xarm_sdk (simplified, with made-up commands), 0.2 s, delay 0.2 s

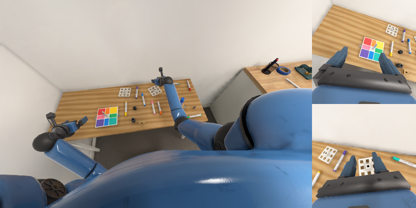R 737 -192 173, 76 19 -62, 24 -97 0, 48. L 455 384 261, 71 0 -71, 0 -100 0, 94. Base. Camera 96 -18 859, 50 -14 -86, -27 -96 0
right.set_servo_cartesian([736.5, -192.3, 172.9, -179.6, -51.9, 13.8])
right.set_gripper_position(437)
left.set_servo_cartesian([455.2, 384.3, 261.4, -180.0, -44.9, -0.2])
left.set_gripper_position(850)
base.move(0.0, 0.0, 0.0)

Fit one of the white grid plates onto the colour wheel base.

right.set_servo_cartesian([735.9, -192.1, 137.1, -179.6, -51.9, 13.9])
left.set_servo_cartesian([455.0, 384.5, 224.4, -180.0, -44.9, -0.2])
